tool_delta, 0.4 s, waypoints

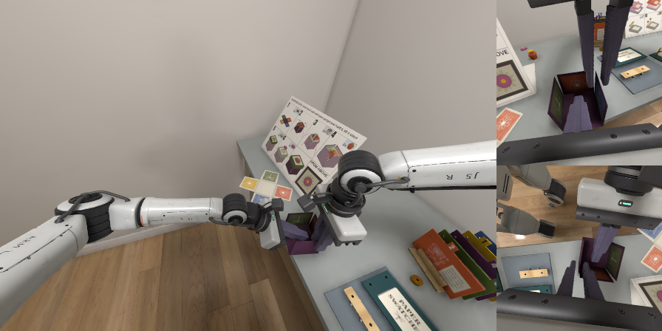R 193 456 206, 1 100 -2, -6 2 100, 18. L 170 506 249, 79 61 5, 6 -1 -100, 0. Base. Camera 1314, 0 65 76, 100 0 0

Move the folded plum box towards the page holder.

R500500484500500500499 L499500503500500500500 B500500500
